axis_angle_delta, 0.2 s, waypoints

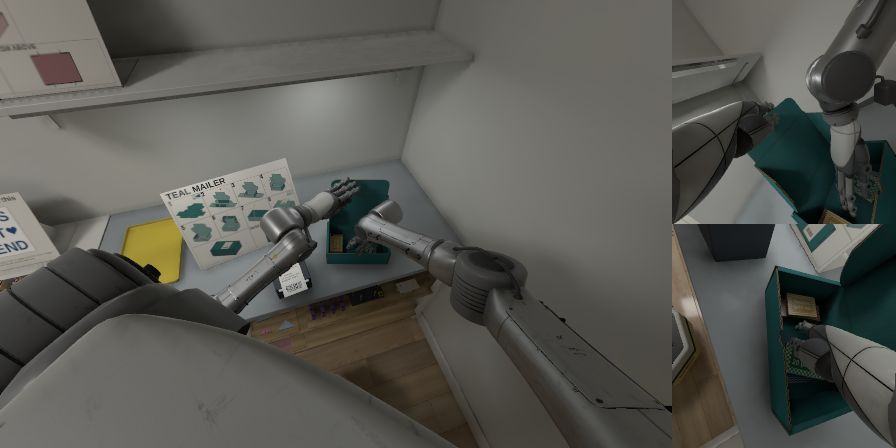R 589 134 40, -3 -44 -90, 17 88 -44, 40, tips 30 105 101, 29 155 104, 6 167 108, -19 153 109. L 568 268 221, 51 -14 -85, -82 22 -53, 36, tips 30 -105 101, 28 -152 109, 5 -162 115, -19 -157 105. Base. Head 28 52. Camera 116 36 818, 55 29 -79, 47 -88 0

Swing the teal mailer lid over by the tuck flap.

right position: -0.3 -0.4 -0.5; rotation: -0.77 0.41 0.48 0.9; gripper: 2.5; thumb: 0.0 0.1 -0.1; index: 0.1 0.0 0.0; middle: 0.4 -3.0 2.4; ring: 0.0 0.3 -0.4
left position: 2.6 1.4 0.2; rotation: 0.77 -0.33 -0.55 0.1; thumb: 0.0 0.0 0.0; index: 0.0 -0.3 -0.4; middle: 0.0 -0.3 -0.4; ring: 0.0 0.1 0.0
base: 0.0 0.0 0.0
head: -0.1 0.0
